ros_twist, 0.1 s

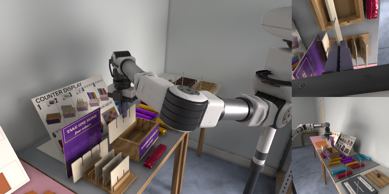R 724 -154 222, -1 -2 -100, -89 46 0, 2. Base. Camera 641 597 633, -1 -91 -40, -100 -1 3

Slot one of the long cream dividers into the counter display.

twist: {linear: {x: -0.083, y: -0.235, z: 0.008}, angular: {x: -0.03, y: 0.04, z: 0.08}}
gripper: {position: 0.000}
cmd_vel: {linear: {x: 0.000, y: 0.000}, angular: {z: 0.00}}
